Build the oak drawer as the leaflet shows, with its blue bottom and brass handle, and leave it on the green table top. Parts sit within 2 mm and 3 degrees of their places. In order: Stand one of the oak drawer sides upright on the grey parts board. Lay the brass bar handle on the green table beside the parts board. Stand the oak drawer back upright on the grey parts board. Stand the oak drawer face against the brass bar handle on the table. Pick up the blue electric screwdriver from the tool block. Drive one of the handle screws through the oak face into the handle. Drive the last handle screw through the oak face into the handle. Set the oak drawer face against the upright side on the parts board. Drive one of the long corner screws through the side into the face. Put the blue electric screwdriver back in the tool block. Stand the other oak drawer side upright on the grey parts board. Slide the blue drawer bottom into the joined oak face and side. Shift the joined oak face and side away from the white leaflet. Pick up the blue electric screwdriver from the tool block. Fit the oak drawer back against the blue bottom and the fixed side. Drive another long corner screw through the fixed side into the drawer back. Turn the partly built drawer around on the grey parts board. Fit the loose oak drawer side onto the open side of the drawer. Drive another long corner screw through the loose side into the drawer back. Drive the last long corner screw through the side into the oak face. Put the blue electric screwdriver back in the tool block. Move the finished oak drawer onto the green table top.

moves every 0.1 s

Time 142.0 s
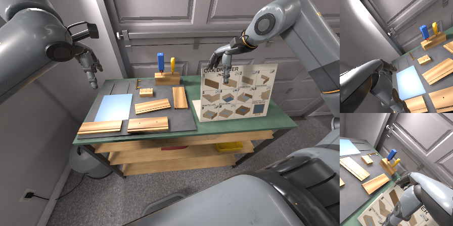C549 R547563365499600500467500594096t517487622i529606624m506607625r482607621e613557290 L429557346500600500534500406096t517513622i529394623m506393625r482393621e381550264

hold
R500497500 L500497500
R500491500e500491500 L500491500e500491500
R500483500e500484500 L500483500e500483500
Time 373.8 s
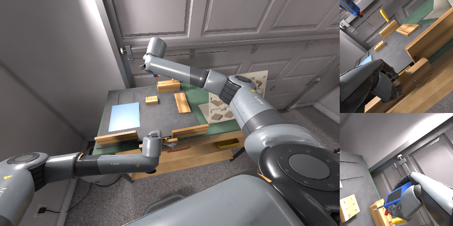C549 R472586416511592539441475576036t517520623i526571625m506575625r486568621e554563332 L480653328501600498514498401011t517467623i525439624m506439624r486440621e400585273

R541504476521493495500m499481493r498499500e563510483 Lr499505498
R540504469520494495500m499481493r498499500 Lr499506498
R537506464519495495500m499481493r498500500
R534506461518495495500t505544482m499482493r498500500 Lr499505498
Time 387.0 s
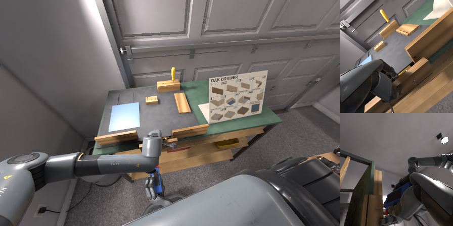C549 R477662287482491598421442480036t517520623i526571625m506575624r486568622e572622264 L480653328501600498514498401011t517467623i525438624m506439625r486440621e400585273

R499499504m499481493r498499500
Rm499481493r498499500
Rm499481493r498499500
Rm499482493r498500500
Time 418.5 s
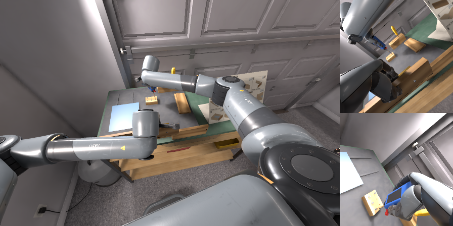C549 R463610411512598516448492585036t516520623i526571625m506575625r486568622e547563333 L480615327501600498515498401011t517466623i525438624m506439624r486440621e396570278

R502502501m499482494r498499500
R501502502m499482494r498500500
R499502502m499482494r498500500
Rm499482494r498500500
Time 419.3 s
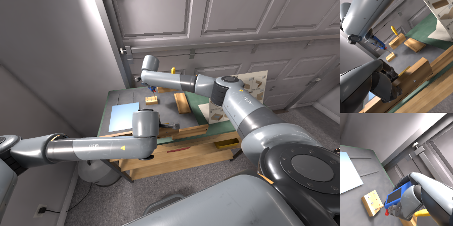C549 R463610412512598516448492585036t516520623i526571625m506575625r486568622e546563333 L480615327501600498515498401011t517466623i525438624m506439624r486440621e396570278

Rm499482494r498499500
Rm499482494r498499500
R501502500m499482494r498499500
Rm499482494r498499500
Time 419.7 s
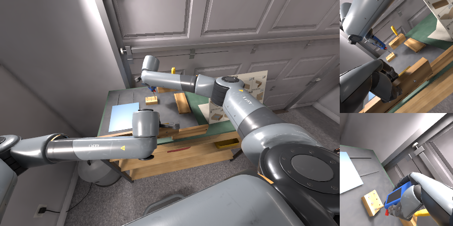C549 R463610412512598516448492585036t516520623i526571625m506575625r486568622e546563333 L480615327501600498515498401011t517466623i525438624m506439624r486440621e396570278

Rm499482494r498499500
Rm499482494r498499500
Rm499482494r498499500
R501503500t507544483m499482494r498499500
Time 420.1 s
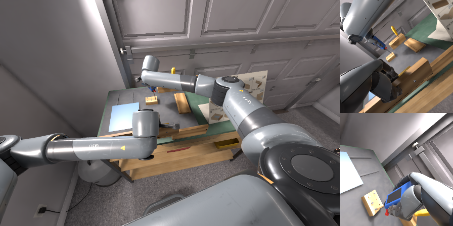C549 R463610412512598516448492585036t516520623i526571625m506575625r486568622e546563333 L480615327501600498515498401011t517466623i525438624m506439624r486440621e396570278

Rm499482494r498499500
R501504500m499482493r498499500
Rm499482493r498499500
Rt508544482m499482494r498499500
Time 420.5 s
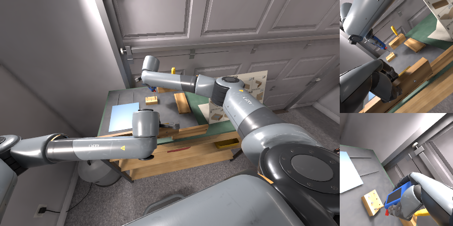C549 R463610412512598516448492585036t516520623i526571625m506575624r486568622e546564333 L480615327501600498515498401011t517466623i525438624m506439624r486440621e396570278

Rm499482494r498499500
R499499501m499482494r498500500
R499494499m499482494r498500500
R500494498m499482494r498500500e501495501
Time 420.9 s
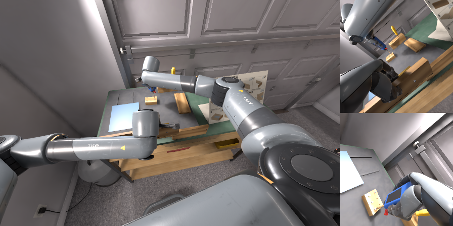C549 R463611411512598515448493585036t518520623i526571625m506575625r486568622e546564333 L480615327501600498515498401011t517466623i525438624m506439624r486440621e396570277

Rt506544482m499482494r498500500 Lt507459478i498526488m500513494r499507497
Rm499482494r498500500
Rm499482494r498500500
Rm499482494r498500500 Lr499506498
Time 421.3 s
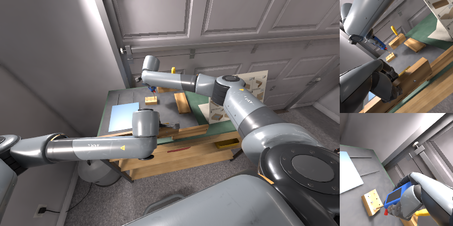C549 R463610411512598516448493585036t518520623i526571625m506575625r486568622e547563333 L480615327501600498515498401011t517466623i525438624m506439624r486440621e396570277

Rm499482494r498500500
Rt505544482m499482494r498500500
R500496499m499482494r498500500
R500492499m499482494r498500500
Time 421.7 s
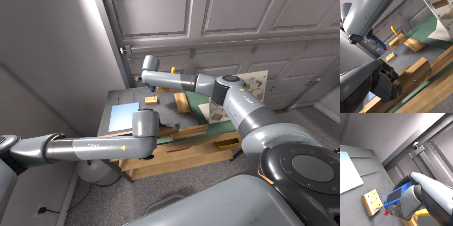C549 R463610412512598515448493585036t517520623i526571625m506575625r486568622e547562333 L480615327501600498515498401011t517466623i525438624m506439624r486440621e396570277

R500487499m499482493r498499499
R500481498m499482493r498499499
R500474497m499482493r498500500
R501467495m499482494r498500500
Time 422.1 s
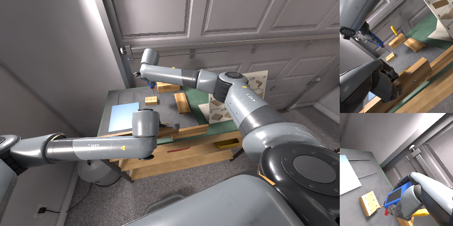C549 R464603411512598516448493585036t517520623i526571625m506575625r486568621e547560333 L480615327501600498515498401011t517466623i525438624m506439624r486440621e396570277

R502462492m499482494r498500500
R502462491m499482494r498499500e506483501
R501470492m499482494r498499500e503486501
R501481494m499482493r498499500e503490500
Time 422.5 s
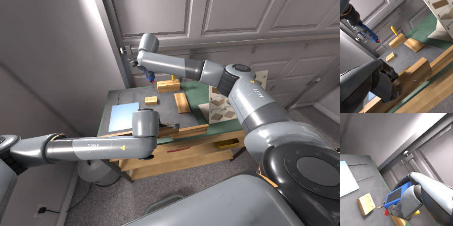C549 R464588408512598516448492585036t517520623i526571625m506575625r486568621e550554334 L480615327501600498514498401011t517466623i525438624m506439624r486440621e396570277

R500491497m499482493r498500500
Rm499482493r498500500
Rm499482494r498500500
Rm499482494r498499500
R501499499m499482494r498499500
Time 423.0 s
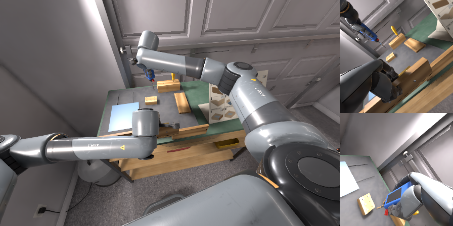C549 R464587408512598516448493585036t517520623i526571625m506575625r486568621e550552334 L480614327501600498515498401011t517466623i525438624m506439624r486440621e396570277

R502501501m499482493r498500500
R503504504499500501500m499482493r498500500
R505508507498500502500m499482493r498500500
R506512509498500502500m499482494r498499500
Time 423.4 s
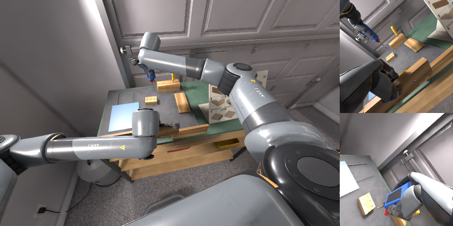C549 R465589410510598514448493585036t517520623i526571625m506575625r486568621e550553334 L480614327501600498515498401011t517466623i525438624m506439624r486440621e396570277

R508514511497500502500m499482494r498499500
R508514511497500502500m499482494r498500500
R507512510498500502500m499482493r498500500
R506510508498500502500m499482493r498500500
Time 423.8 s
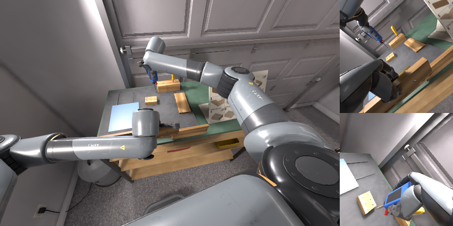C549 R468595414508599510448495585036t517520623i526571625m506575625r486568621e550556334 L480614327501600498515498401011t517466623i525438624m506439624r486440621e396570277

R505506505m499482494r498499500
R502503503m499482494r498499500
Rm499482494r498500500
R500498499500500500500m499482493r498500500
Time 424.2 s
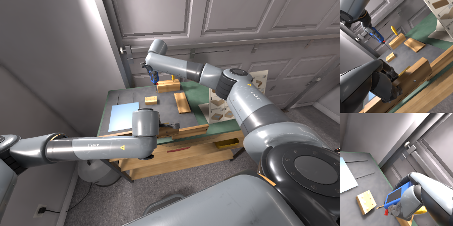C549 R469598416506599508448496585036t517520623i526571625m506575625r486568621e549557334 L480614327501600498515498401011t517466623i525438624m506439624r486440621e396570277

Rm499482493r498500500
Rm499482494r498499500
R501498499m499482494r498499500
Rm499482494r498500500
Rm499482493r498500500
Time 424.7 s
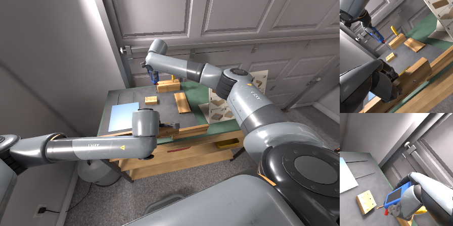C549 R470598416506599508448496586036t517520623i526571625m506575625r486568622e549557334 L480614327501600498515498401011t517466623i525438624m506439624r486440621e396570277

Rm499482493r498500500
Rm499482494r498499500
Rm499482494r498499500
Rm499482494r498500500
R498501497501500500500m499482493r498500500
R494504493502500499500m499482493r498500500
R490508488503500498500m499482494r498499500
R487511485504500497500m499482494r498499500
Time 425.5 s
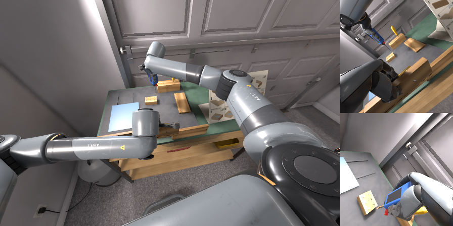C549 R467600414508599511448495585036t517520623i526571625m506575625r486568622e549558333 L480614327501600498515498401011t517466623i525438624m506439625r486440621e396570277

R487514486504500497500m499482494r498499500
R489514488504500498500m499482493r498500500
R493512492m499482493r498500500
R497510496501500499500m499482494r498500500
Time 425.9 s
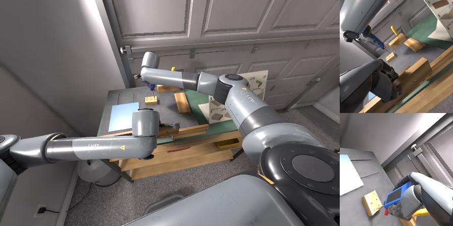C549 R463606410511598516448492585036t517520623i526571625m506575625r486568622e548562333 L480614327501600498515498401011t517466623i525438624m506439625r486440621e396570277

R500507499m499482494r498500500
R500505499m499482494r498499500e501499499
R500502498m499482494r498499500
R501501498m499482494r498499500
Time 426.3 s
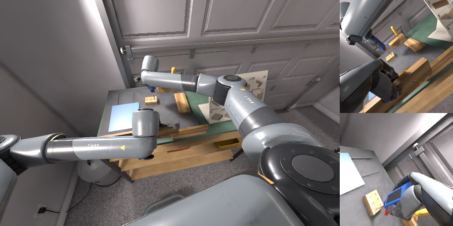C549 R463609410511598516448492585036t517520623i526571625m506575625r486568622e548562333 L480615327501600498515498401011t517466623i525438624m506439624r486440621e396570277

R502501499m499482494r498500500
Rm499482494r498500500
R501501501m499482494r498500500
Rm499482494r498499500 Lt505460478i498526487r499506498
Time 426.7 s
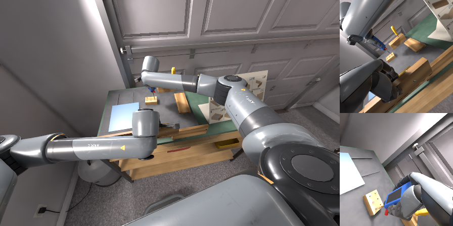C549 R463609410511598516448492585036t517520623i526571625m506575625r486568622e548562333 L480615327501600498515498401011t517466623i525438624m506439624r486440621e396570278

R499501501m499482494r498499500
R498501501m499482494r498500500
R498501499m499482494r498500500
Rm499482494r498500500
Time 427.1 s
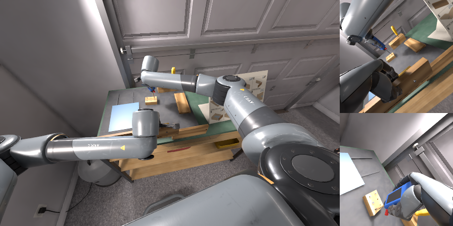C549 R463609410512598516448492585036t517520623i526571625m506575625r486568622e547562333 L480615327501600498515498401011t517466623i525438624m506439625r486440621e396570278

R500501497m499482494r498499499
R502501498m499482494r498499499
Rm499482494r498499500
Rm499482494r498500500
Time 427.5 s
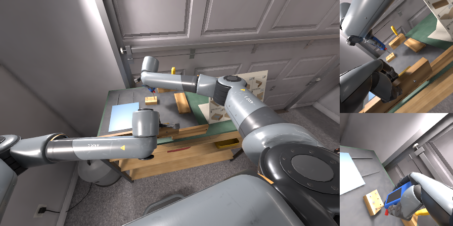C549 R463610409512598517448492585036t517520623i526571625m506575625r486568621e548563333 L480615327501600498515498401011t517466623i525438624m506439625r486440621e396570278

R501501501m499482494r498499500
Rm499482494r498499500
R501501501499500500500m499482494r498499500
Rm499482494r498500500
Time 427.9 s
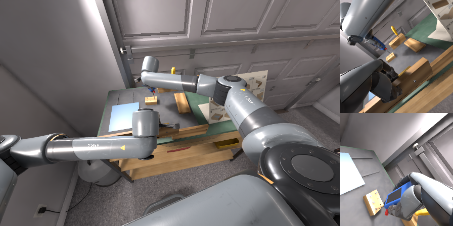C549 R463609410511598516448492585036t517520623i526571625m506575625r486568621e548563333 L480615327501600498515498401011t517466623i525438624m506439625r486440621e396570278

Rm499482494r498500500
Rm499482494r498500500
Rm499482494r498499500
R500499499m499482494r498499500
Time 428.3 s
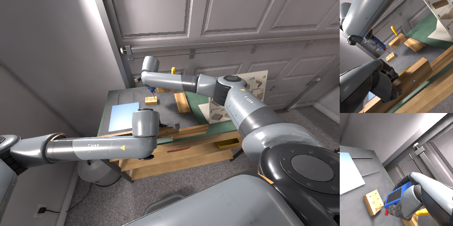C549 R463610410511598516448492585036t517520623i526571625m506575625r486568621e548563333 L480615327501600498515498401011t517466623i525438624m506439625r486440621e396570278

R500497499m499482494r498499500
R500493500m499482494r498499500
R500487500m499482493r498500500
R500479499m499482493r498500500
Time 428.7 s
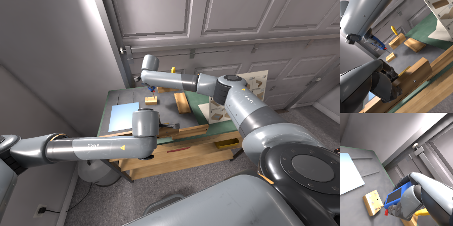C549 R463608409511598516448492585036t517520623i526571625m506575625r486568621e548562333 L480615327501600498515498401011t517466623i525438624m506439625r486440621e396570277

R500472496m499482493r498500500
R501466494m499482494r498499500
R501460492m499482494r498499500
R502463491m499482494r498499500e504482502
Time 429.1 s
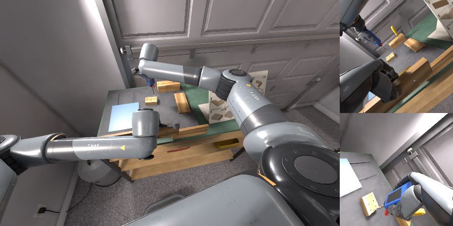C549 R463595408511598516448492585036t517520623i526571625m506575625r486568621e549557334 L480615327501600498514498401011t517466623i525438624m506439625r486440621e396570277

R501470492m499482493r498500500e503486501
R501482494m499482493r498500500e503490500
Rm499482493r498500500
R500498499m499482494r498499500
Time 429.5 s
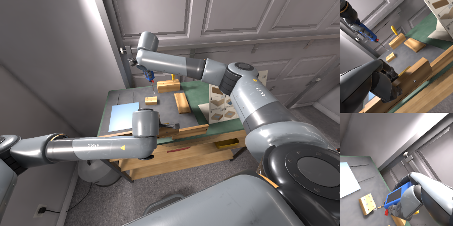C549 R464587406511598516448492585036t517520623i526571625m506575625r486568621e551552334 L480615327501600498515498401011t517466623i525438624m506439625r486440621e396570277

Rm499482494r498499500
Rm499482494r498499500
Rm499482493r498500500
Rm499482493r498500500
Rm499482493r498500500
Rm499482494r498499500
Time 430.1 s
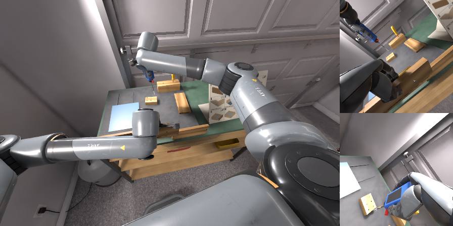C549 R464587406512598516448493585036t517520623i526571625m506575625r486568622e551552334 L480615327501600498515498401011t517466623i525438624m506439625r486440621e396570277

Rm499482494r498499500
R502499497501500500500m499482493r498499500
R505500493503498501500m499482493r498500500
R512503487505496501500m499482493r498500500
